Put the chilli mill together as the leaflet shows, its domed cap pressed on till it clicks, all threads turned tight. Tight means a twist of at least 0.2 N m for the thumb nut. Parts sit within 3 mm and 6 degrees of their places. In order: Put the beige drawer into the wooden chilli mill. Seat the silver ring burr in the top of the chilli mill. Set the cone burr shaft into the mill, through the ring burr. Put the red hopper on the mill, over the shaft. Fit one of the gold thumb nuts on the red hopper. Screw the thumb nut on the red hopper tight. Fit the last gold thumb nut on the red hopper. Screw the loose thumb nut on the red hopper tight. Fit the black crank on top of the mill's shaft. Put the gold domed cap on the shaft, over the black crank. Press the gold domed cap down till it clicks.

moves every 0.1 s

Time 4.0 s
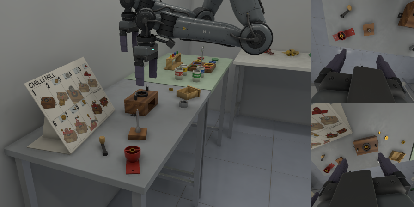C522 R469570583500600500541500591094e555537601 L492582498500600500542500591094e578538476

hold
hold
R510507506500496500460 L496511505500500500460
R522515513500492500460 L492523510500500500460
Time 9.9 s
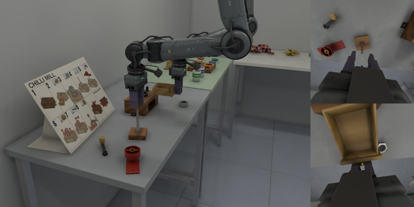C522 R527620571500600500532500595016e606546599 L481612511500600500542500591040e566544484

R495550490
R500544498
R501530500499500501500
R501515501
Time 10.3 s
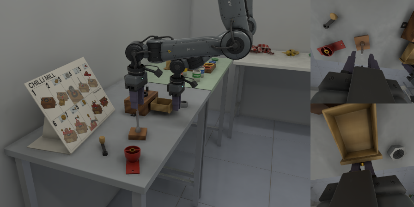C522 R525639566500600500538500593016e601545589 L481612511500600500542500591040e566544484

hold
hold
hold
R499500501
R498500501
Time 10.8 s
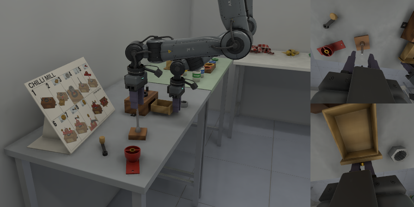C522 R525642566500600500538500593016e601545588 L481612511500600500542500591040e566544484

R496499502
R495499502
R494500502
R495500502
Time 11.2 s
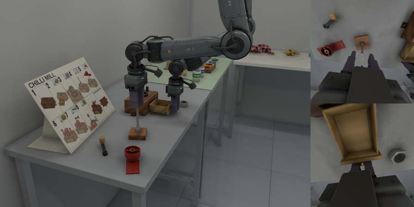C522 R523641567500600500538500593016e599545588 L481612511500600500542500591040e566544484

R495499502
R495500502
R496500502
hold
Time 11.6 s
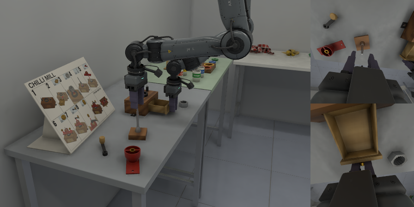C522 R521642568500600500538500593016e598546588 L481612511500600500542500591040e566544484

hold
hold
R493500502
R485500506
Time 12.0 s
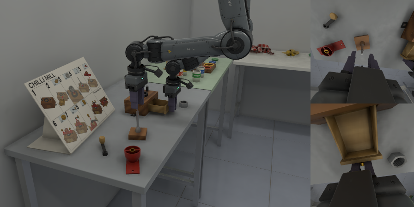C522 R519642568500600500538500593016e597546588 L482612511500600500542500591040e566544484

R478499508
R476500510
R475500511
R475500510
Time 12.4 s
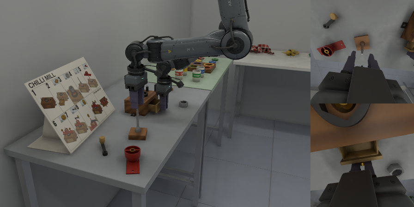C522 R508642573500600500538500593016e588545588 L481612511500600500542500591040e566544484

R478500509
R482499507e483499507
R486499506e487500509
R490500506e490500507
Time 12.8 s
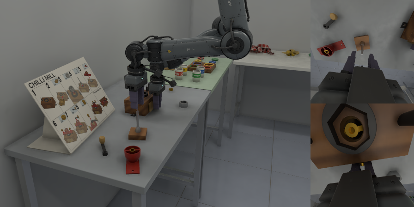C522 R502642576500600500538500593016e580545590 L481612511500600500542500591040e566544484

R494500502
hold
hold
R499499500
hold
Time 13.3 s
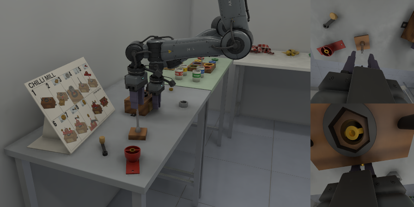C522 R501642576500600500538500593016e579545591 L482612511500600500542500591040e566544484

R499500500500500500500
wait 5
R499499500500500500514
R499500500
hold
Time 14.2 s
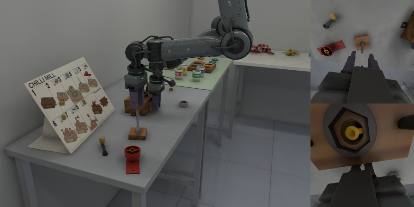C522 R501642576501600499538500593016e579544591 L481612511500600500542500591040e566544484

hold
R501500500
R500491500
R499477501500500501531
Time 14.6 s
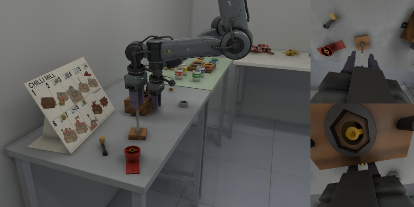C522 R500640576500600499538500593030e579545591 L481612511500600500542500591040e566544484

R507468505500497501500
R523466510501492500500
R540479515501486499500
R551498519500481499500
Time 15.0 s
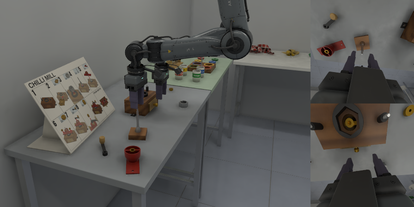C522 R506628579499600500530500595061e594547598 L481612511500600500542500591040e566544484

R555510522500480500500
R554514521500481500500
R545513517500484499500
R530509512500489500500
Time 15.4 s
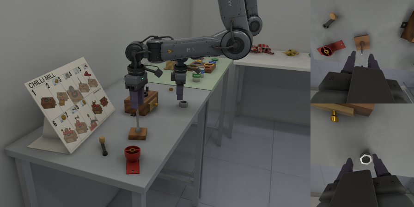C522 R532632589500600500499500600061e614545605 L482612511500600500542500591040e566544484

R516504507500494500500
hold
hold
hold
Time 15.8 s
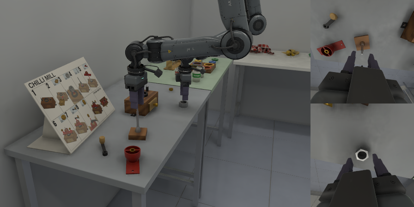C522 R536633590500600500494500600061e618544606 L481612511500600500542500591040e566544484

hold
R499510500
R499519499
R499521499
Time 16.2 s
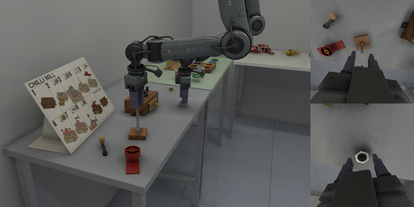C522 R536638590500600500494500600061e616544605 L481612511500600500542500591040e566544484

R500517500
R500510501
hold
hold
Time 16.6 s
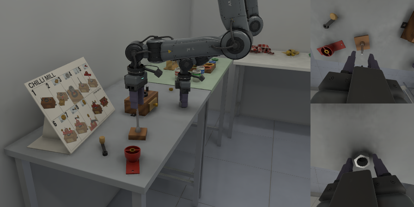C522 R536643590500600500494500600061e614545605 L481612511500600500542500591040e566544484

R500499500500500500460
R500500500500500500460
R500500500500500500460
hold
hold
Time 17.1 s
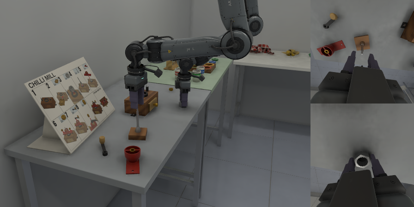C522 R535642590500600500494500600042e614545605 L481612511500600500542500591040e566544484

R500500500500500500460
R500500500500500500490
R500500500500500500490
R500500500500500500490
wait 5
R499485500
